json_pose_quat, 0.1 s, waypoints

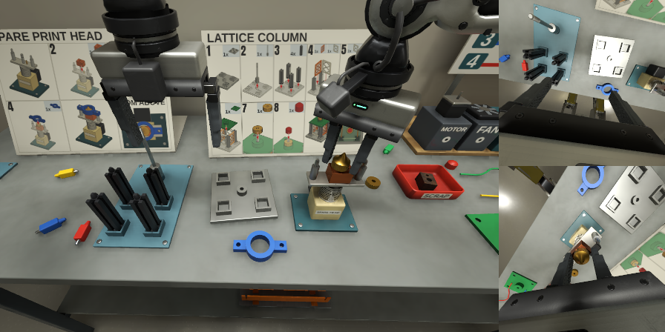R 402 -108 148, 0 0 -100, 49 87 0, 35. L 369 148 196, 0 0 -100, 10 -99 0, 108. Base. Head 7 43. Camera 122 10 385, 72 9 -69, 12 -99 0
{"right": {"position": [0.402, -0.108, 0.148], "rotation": [0.002, 0.256, 0.967, 0.000], "gripper": 0.035}, "left": {"position": [0.369, 0.148, 0.196], "rotation": [0.000, -0.999, -0.052, 0.000], "gripper": 0.108}, "base": [0.000, 0.000, 0.000], "head": [0.119, 0.759]}

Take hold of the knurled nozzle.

{"right": {"position": [0.402, -0.108, 0.147], "rotation": [0.001, 0.110, 0.994, -0.001]}, "left": {"position": [0.369, 0.148, 0.195], "rotation": [0.001, -0.999, -0.045, -0.001]}, "head": [0.111, 0.756]}
